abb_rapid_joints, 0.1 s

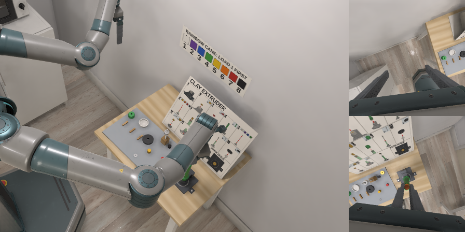R joints 81 49 -89 76 -95 82 -135, 688 -427 221, 0 0 -100, -31 -95 1, 17. L joints 66 -23 51 87 -64 -116 -50, 675 308 310, 0 0 -100, 0 -100 0, 128. Torso joints 806. Base. Camera 146 -857 1434, 39 44 -81, 85 -51 13
T_ROB_R: MoveAbsJ [80.5,49.4,-89.2,75.6,-94.9,82.3,-135.2], vmax, fine, tool0;
T_ROB_R: g_MoveTo 17.2;
T_ROB_L: MoveAbsJ [66.4,-23.5,50.8,86.9,-64.1,-115.6,-49.8], vmax, fine, tool0;
T_ROB_L: g_MoveTo 128.0;
Set_torso [805.6];
Set_base [0.0,0.0,0.0];

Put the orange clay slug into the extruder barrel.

T_ROB_R: MoveAbsJ [80.4,49.6,-89.2,76.1,-95.0,82.2,-134.9], vmax, fine, tool0;
T_ROB_R: g_MoveTo 14.1;
